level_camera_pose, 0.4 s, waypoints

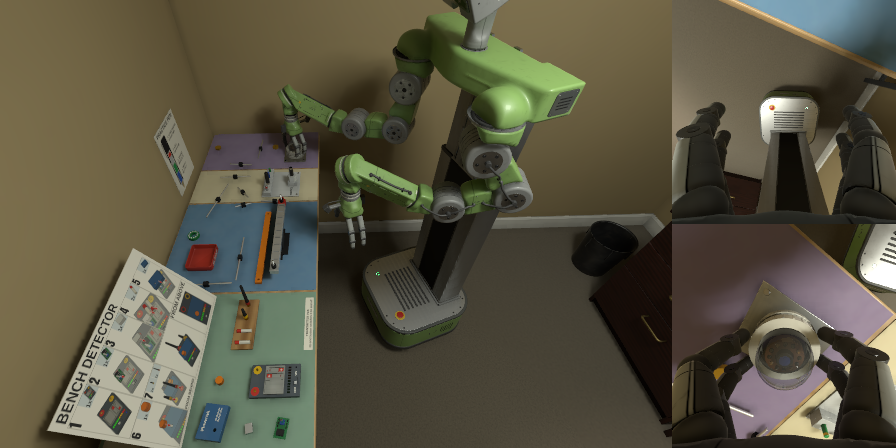R -200 939 1315, 0 100 0, 58 0 -81, 75, tips 19 -45 146, 18 46 147, -18 45 147, -18 -45 147. L 36 871 765, 0 100 0, -34 0 94, 126, tips 18 74 147, 18 -74 147, -18 -74 147, -18 74 147. Base. Camera 974, -1 74 67, 100 1 0
R450735579500600500558500419075t500500500i500500500m500500500r500500500 L509718441500600500466500594126t500500500i500500500m500500500r500500500 B500500500

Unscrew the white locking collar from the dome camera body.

R450735579500600500478500403075t500499500r500499500
